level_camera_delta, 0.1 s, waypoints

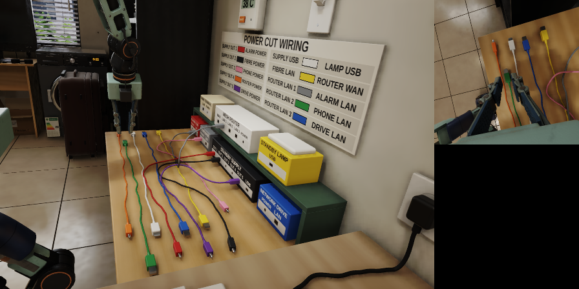R -282 320 925, -11 95 30, 93 0 36, 24. Camera 1129, 3 36 93, 100 -8 0

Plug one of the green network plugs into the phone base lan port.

R499516500500501500500
